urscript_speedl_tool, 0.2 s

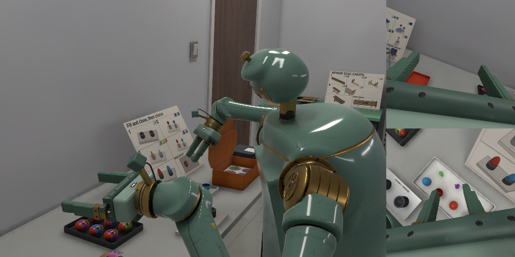R 10 486 1509, -54 81 -24, -43 -2 90, 44. L -197 327 781, -93 7 37, 36 -13 92, 110. Base. Camera 650, 1 24 97, 100 -2 0

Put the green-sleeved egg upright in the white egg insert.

speedl(in_tool([0.147, 0.028, 0.078, 0.27, 0.17, 1.61]), a=5) # right
rq_move(153) # right
speedl(in_tool([0.000, 0.000, 0.000, 0.00, 0.00, 0.00]), a=5) # left
rq_move(0) # left
set_base([0.000, 0.000, 0.00])
